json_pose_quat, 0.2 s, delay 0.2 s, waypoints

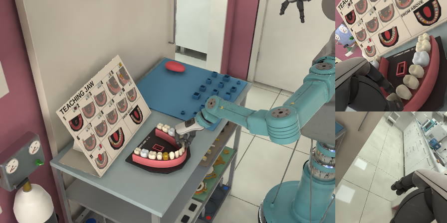R 400 -330 272, 0 0 -100, 98 -20 0, 96, tips 15 -12 123, 21 106 124, 4 106 125. L 435 540 64, 4 3 -100, -75 -66 -5, 2, tips 15 -35 124, 16 -59 125, 7 -44 65. Base. Camera -174 1494 1133, 45 -63 -63, -81 -59 1
{"right": {"position": [0.400, -0.330, 0.272], "rotation": [0.000, -0.774, -0.633, 0.000], "gripper": 0.096, "thumb": [0.015, -0.012, 0.123], "index": [0.021, 0.106, 0.124], "middle": [0.004, 0.106, 0.125]}, "left": {"position": [0.435, 0.540, 0.064], "rotation": [0.024, -0.910, 0.413, -0.013], "gripper": 0.002, "thumb": [0.015, -0.035, 0.124], "index": [0.016, -0.059, 0.125], "middle": [0.007, -0.044, 0.065]}, "base": [0.000, 0.000, 0.000]}

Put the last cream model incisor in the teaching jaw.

{"right": {"position": [0.400, -0.329, 0.272]}, "left": {"position": [0.435, 0.540, 0.060], "rotation": [0.022, -0.909, 0.415, -0.012], "gripper": 0.004, "thumb": [0.015, -0.033, 0.124], "index": [0.016, -0.061, 0.125]}}
